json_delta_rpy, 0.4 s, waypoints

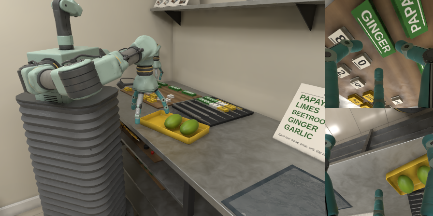R 440 -110 188, 0 0 -100, 0 100 0, 142, tips 0 -82 147, 71 41 147, -71 41 147. L 152 830 76, 0 0 -100, 59 81 0, 61, tips 0 39 147, 34 -19 147, -34 -19 147. Base. Camera 751 -880 523, -28 89 -36, 95 30 0

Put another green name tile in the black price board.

{"right": {"position": {"x": -0.2, "y": -0.1, "z": 0.1}}, "left": {"position": {"x": -5.1, "y": 1.5, "z": -48.9}, "rotation": {"roll": -0.4, "pitch": -0.4, "yaw": 0.0}, "thumb": {"thumb_x": 0.0, "thumb_y": -0.7, "thumb_z": -0.2}, "index": {"index_x": 0.4, "index_y": 0.0, "index_z": 0.1}, "middle": {"middle_x": -0.5, "middle_y": -0.4, "middle_z": 0.1}}, "base": {"forward": 0.0, "left": -0.1, "turn_left": 0.0}}
